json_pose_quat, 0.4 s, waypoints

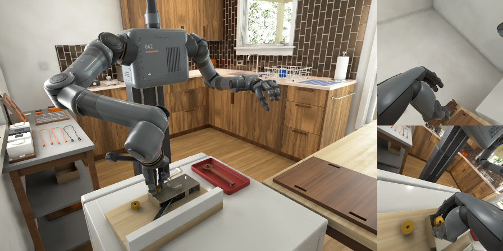R 496 -265 78, 1 0 -100, -76 65 -1, 23, tips 17 27 124, 25 66 125, 6 66 125, -13 41 67. L 508 250 254, 70 -30 -65, -60 26 -76, 48, tips 17 -15 124, 26 -79 125, 6 -79 125, -13 -40 66. Camera 1046 -506 482, -78 53 -33, 57 82 -4
{"right": {"position": [0.496, -0.265, 0.078], "rotation": [0.006, -0.418, 0.909, -0.003], "gripper": 0.023, "thumb": [0.017, 0.027, 0.124], "index": [0.025, 0.066, 0.125], "middle": [0.006, 0.066, 0.125], "ring": [-0.013, 0.041, 0.067]}, "left": {"position": [0.508, 0.250, 0.254], "rotation": [0.231, -0.500, 0.758, -0.350], "gripper": 0.048, "thumb": [0.017, -0.015, 0.124], "index": [0.026, -0.079, 0.125], "middle": [0.006, -0.079, 0.125], "ring": [-0.013, -0.040, 0.066]}}

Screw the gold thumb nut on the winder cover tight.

{"right": {"position": [0.497, -0.265, 0.078], "rotation": [0.007, -0.376, 0.927, -0.002], "gripper": 0.005, "thumb": [0.018, 0.036, 0.122], "index": [0.025, 0.060, 0.124], "middle": [0.006, 0.062, 0.124], "ring": [-0.013, 0.041, 0.064]}, "left": {"position": [0.508, 0.250, 0.255], "rotation": [0.229, -0.498, 0.760, -0.348], "ring": [-0.013, -0.040, 0.065]}}
